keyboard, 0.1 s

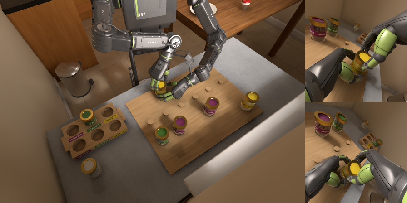R 10 704 571, 0 100 -1, -65 0 -76, 52, tips 20 12 124, 23 79 125, 5 79 125, -10 43 56, -22 42 51. L 19 755 571, -83 49 28, 32 0 95, 55, tips 13 -14 124, 24 -84 126, 7 -84 126, -10 -43 56, -22 -41 51. Base. Camera 1650, -3 83 55, 100 4 0

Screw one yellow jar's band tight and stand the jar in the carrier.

R> r5 q1 x15 thumb -2 -1 0 index 0 1 0 middle 0 1 0 L> d2 r1 z18 thumb 1 9 0 index 1 -8 0 middle 0 -7 0 ring 0 2 2 little -1 0 1
